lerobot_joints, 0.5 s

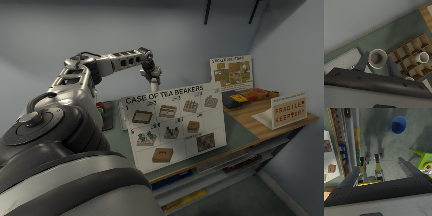R joints 139 45 -108 108 -53 98 -121, 358 -185 348, 0 0 -100, 0 -100 0, 110. L joints 97 79 -98 65 -97 61 19, 489 653 161, 43 25 -87, 51 -86 0, 50. Torso joints 389. Base. Head 52 36. Camera 94 69 475, 49 63 -59, 79 -61 0
{"right_j1.pos": 139.2, "right_j2.pos": 45.5, "right_j3.pos": -107.9, "right_j4.pos": 107.7, "right_j5.pos": -52.7, "right_j6.pos": 97.9, "right_j7.pos": -120.6, "right_grip.pos": 100, "left_j1.pos": 96.9, "left_j2.pos": 79.0, "left_j3.pos": -98.5, "left_j4.pos": 64.9, "left_j5.pos": -97.4, "left_j6.pos": 60.8, "left_j7.pos": 19.1, "left_grip.pos": 45, "t1.pos": 388.9, "forward.pos": 0.0, "left.pos": 0.0, "turn_left.pos": 0.0, "pan.pos": 52.1, "tilt.pos": 36.4}

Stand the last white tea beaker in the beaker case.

{"right_j1.pos": 139.3, "right_j2.pos": 45.5, "right_j3.pos": -107.8, "right_j4.pos": 107.6, "right_j5.pos": -52.6, "right_j6.pos": 98.0, "right_j7.pos": -120.7, "right_grip.pos": 100, "left_j1.pos": 96.9, "left_j2.pos": 61.1, "left_j3.pos": -102.5, "left_j4.pos": 53.8, "left_j5.pos": -94.7, "left_j6.pos": 58.9, "left_j7.pos": 22.9, "left_grip.pos": 43, "t1.pos": 388.0, "forward.pos": -0.1, "left.pos": 0.0, "turn_left.pos": 0.0, "pan.pos": 52.1, "tilt.pos": 36.4}
